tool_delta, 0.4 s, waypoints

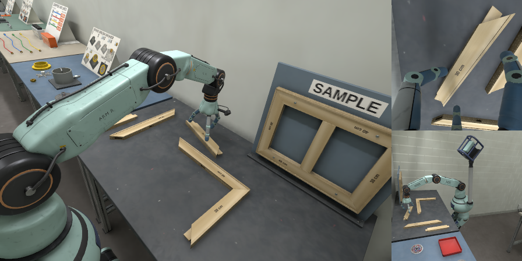R 98 566 836, 0 100 0, -88 0 -48, 125, tips 0 -29 145, 79 46 142, -79 46 142. Base. Camera 629, 5 57 82, 100 -8 0

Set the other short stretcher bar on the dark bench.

R499500544500500500499t500501499i500500500m500500500
